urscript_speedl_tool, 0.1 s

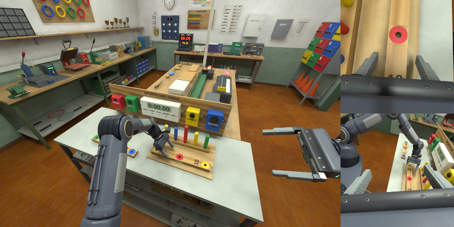R 291 304 236, -89 35 30, 20 -30 93, 110. L -3 670 520, 53 82 -21, -35 -1 -94, 78. Base. Camera 734, 0 59 81, 100 0 0

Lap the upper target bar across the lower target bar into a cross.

speedl(in_tool([0.001, 0.004, 0.001, 0.00, 0.00, 0.00]), a=5) # right
rq_move(0) # right
speedl(in_tool([-0.009, -0.003, 0.101, 0.00, 0.00, 0.00]), a=5) # left
rq_move(74) # left
set_base([0.000, 0.000, 0.00])
